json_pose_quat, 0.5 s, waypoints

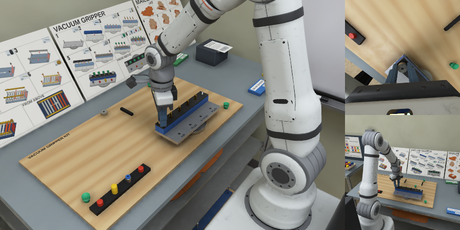R 469 -26 87, 0 -1 -100, 78 -62 0, 25. Base. Camera -35 549 680, 50 -62 -60, -78 -63 1
{"arm": {"position": [0.469, -0.026, 0.087], "rotation": [0.002, 0.901, 0.434, -0.002], "gripper": 0.025}, "base": [0.000, 0.000, 0.000]}

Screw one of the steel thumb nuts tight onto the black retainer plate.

{"arm": {"position": [0.469, -0.025, 0.088], "rotation": [0.002, 0.997, 0.074, -0.001], "gripper": 0.000}}
